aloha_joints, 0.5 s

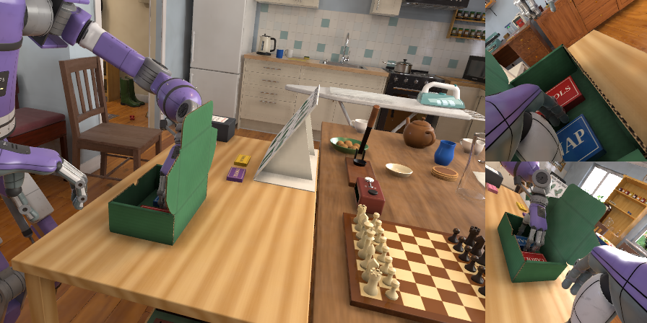R joints 139 82 -140 109 -42 21 115, 461 -284 913, 18 20 -96, 64 72 27, 52, tips 15 13 125, 21 80 125, 4 80 125, -13 81 122. L joints 82 27 -73 73 90 -55 -51, 528 20 799, 0 -1 -100, -11 99 -1, 73, tips 15 -4 125, 21 -89 126, 4 -94 125, -12 -90 121. Torso joints 436. Base. Camera 879 -705 1230, -22 91 -36, 96 27 11
[1.427, 0.463, -1.275, 1.278, 1.565, -0.961, -0.883, 0.76, 0.015, -0.004, 0.125, 0.021, -0.089, 0.126, 0.004, -0.094, 0.125, -0.012, -0.090, 0.121, 2.419, 1.425, -2.444, 1.898, -0.738, 0.371, 2.004, 0.54, 0.015, 0.013, 0.125, 0.021, 0.080, 0.125, 0.004, 0.080, 0.125, -0.013, 0.081, 0.122, 0.436, 0.000, 0.000, 0.000]

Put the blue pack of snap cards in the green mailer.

[1.516, 0.510, -1.281, 1.391, 1.581, -1.018, -0.774, 0.80, 0.015, 0.000, 0.125, 0.021, -0.093, 0.126, 0.004, -0.094, 0.125, -0.012, -0.094, 0.121, 2.418, 1.425, -2.444, 1.898, -0.737, 0.371, 2.002, 0.54, 0.015, 0.013, 0.125, 0.021, 0.080, 0.125, 0.004, 0.079, 0.125, -0.013, 0.080, 0.122, 0.437, 0.000, 0.000, 0.000]
